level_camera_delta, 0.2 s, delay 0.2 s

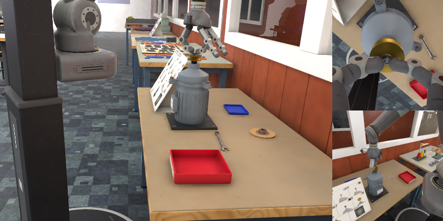R 128 175 1356, 0 100 0, 78 1 -62, 7, tips 0 -18 158, 30 125 157, 0 13 160, -30 121 160. Base. Camera 488, 1 31 95, 100 -4 0

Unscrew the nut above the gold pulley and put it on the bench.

R500500500500500500493t500505497i500493506m500491495r500497503 B500500500
